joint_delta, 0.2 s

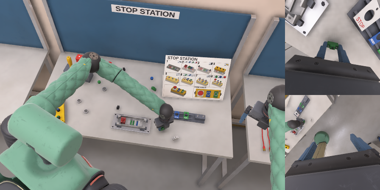R joints 129 75 -97 107 -71 116 -145, 605 -533 650, 0 0 -100, 0 -100 0, 110. L joints 78 15 -106 96 -105 72 -36, 674 -122 32, 0 0 -100, 86 -51 0, 35. Torso joints 839. Base. Camera 1 -429 1525, 45 31 -84, 59 -80 2

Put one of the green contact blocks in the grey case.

R500500500500500500501500 L508513508521505511539490 B500500500
